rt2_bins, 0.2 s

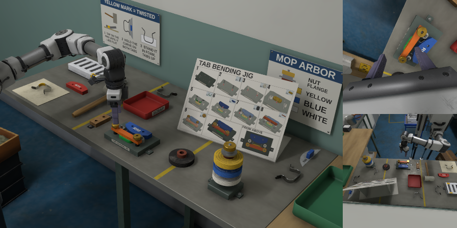R 534 -386 951, 1 -1 -100, 76 65 0, 70. Base. Camera -415 -1463 1816, 65 56 -52, 66 -75 2

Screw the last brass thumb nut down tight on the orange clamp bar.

0 121 136 137 130 128 128 93 128 128 128
